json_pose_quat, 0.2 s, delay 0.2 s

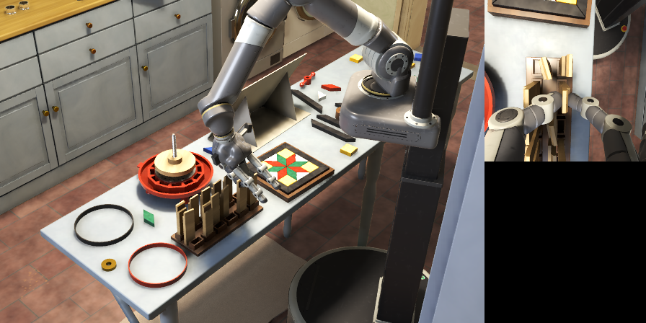R 426 270 926, -20 -20 -96, -88 47 8, 3, tips 0 -15 176, 30 122 159, 0 11 178, -30 122 159. Base. Camera -11 1821 2147, 22 -78 -58, -96 -27 1
{"arm": {"position": [0.426, 0.270, 0.926], "rotation": [0.135, 0.515, -0.846, 0.033], "gripper": 0.003, "thumb": [0.000, -0.015, 0.176], "index": [0.030, 0.122, 0.159], "middle": [0.000, 0.011, 0.178], "ring": [-0.030, 0.122, 0.159]}, "base": [0.000, 0.000, 0.000]}

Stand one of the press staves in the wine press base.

{"arm": {"position": [0.431, 0.269, 1.013], "rotation": [0.133, 0.512, -0.848, 0.032], "gripper": 0.000, "thumb": [0.000, -0.001, 0.169], "index": [0.030, 0.110, 0.169], "middle": [0.000, -0.011, 0.166], "ring": [-0.030, 0.109, 0.169]}}
